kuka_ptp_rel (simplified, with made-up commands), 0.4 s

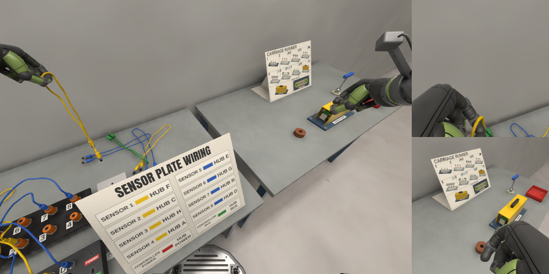R joints 54 81 -30 121 67 -80 84, 468 -360 341, 29 37 -88, 77 -63 -1, 11, tips 17 29 106, 17 65 108, 6 44 74, -10 40 66, -22 39 60. L joints 57 64 -11 101 64 -98 55, 498 418 400, 23 -37 -90, -84 -54 0, 0, tips 17 -38 106, 20 -48 107, 7 -45 63, -10 -43 56, -22 -42 51. Torso joints 453. Base. Head 0 48. Camera 101 1 620, 67 0 -74, 0 -100 0

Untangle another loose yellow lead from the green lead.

R: PTP_REL {A1 0.03, A2 -0.10, A3 -0.01, A4 -0.03, A5 -0.06, A6 -0.08, A7 -0.01}
L: PTP_REL {A1 -10.17, A2 8.06, A3 8.43, A4 1.90, A5 8.60, A6 3.40, A7 -2.63}
